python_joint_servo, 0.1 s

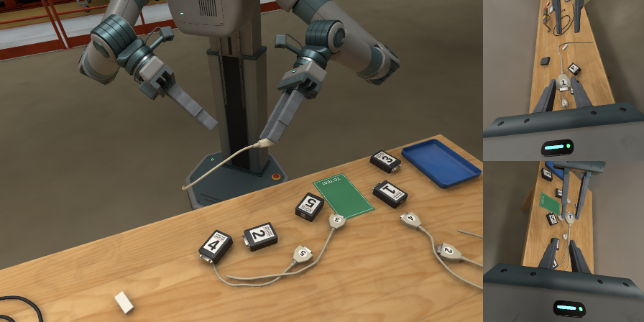R joints 62 -8 -52 79 -111 75 -74, 595 305 269, -3 75 -66, 62 53 58, 30. L joints -7 53 21 134 -124 69 -30, 547 427 234, 78 -21 -59, -57 -62 -54, 38. Torso joints 756. Camera 1059 636 645, -66 -37 -65, -43 90 -7
right.servo_j([1.084, -0.136, -0.899, 1.384, -1.934, 1.316, -1.290])
right.gripper.move(0.030)
left.servo_j([-0.124, 0.923, 0.360, 2.333, -2.159, 1.204, -0.523])
left.gripper.move(0.038)
torso.move(0.756)

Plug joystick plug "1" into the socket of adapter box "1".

right.servo_j([1.074, -0.177, -0.921, 1.325, -1.960, 1.283, -1.334])
left.servo_j([-0.082, 0.924, 0.276, 2.353, -2.185, 1.178, -0.566])
left.gripper.move(0.028)
